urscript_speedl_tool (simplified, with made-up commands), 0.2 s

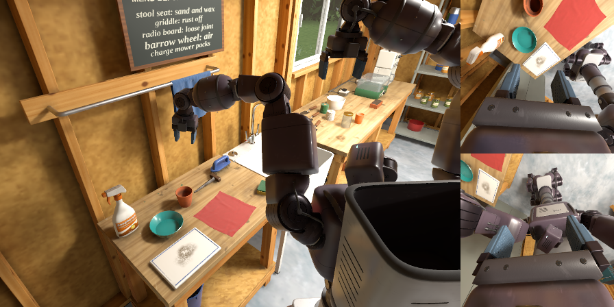R 326 220 792, 0 100 0, 100 0 5, 94. L -187 535 965, -9 100 3, 99 9 -14, 57. Camera 1878, 0 53 85, 100 0 0

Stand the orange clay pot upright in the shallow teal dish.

right: speedl(in_tool([0.000, 0.000, 0.000, 0.00, 0.00, 0.00]), a=5)
right: rq_move(0)
left: speedl(in_tool([0.087, -0.022, 0.221, 0.08, 0.04, 0.13]), a=5)
left: rq_move(111)
